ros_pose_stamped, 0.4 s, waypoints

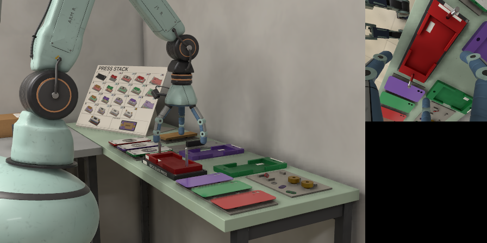R 309 -124 102, -3 3 -100, 92 -39 -3, 134, tips 0 -75 147, 65 37 146, -65 38 147. Base. Camera -693 -953 374, 76 62 -17, 63 -78 -2
pose: {position: {x: 0.3093, y: -0.1243, z: 0.1021}, orientation: {x: -0.834, y: -0.552, z: 0.003, w: 0.019}}
gripper: {position: 0.1338}
thumb: {thumb_x: 0.0000, thumb_y: -0.0748, thumb_z: 0.1467}
index: {index_x: 0.0650, index_y: 0.0372, index_z: 0.1461}
middle: {middle_x: -0.0649, middle_y: 0.0376, middle_z: 0.1465}
base: {forward: 0.0000, left: 0.0000, turn_left: 0.000}

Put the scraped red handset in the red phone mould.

pose: {position: {x: 0.3106, y: -0.1216, z: 0.1044}, orientation: {x: -0.836, y: -0.548, z: 0.004, w: 0.020}}
gripper: {position: 0.1282}
thumb: {thumb_x: 0.0000, thumb_y: -0.0688, thumb_z: 0.1467}
index: {index_x: 0.0591, index_y: 0.0342, index_z: 0.1466}
middle: {middle_x: -0.0599, middle_y: 0.0347, middle_z: 0.1465}
base: {forward: -0.0001, left: 0.0000, turn_left: 0.000}
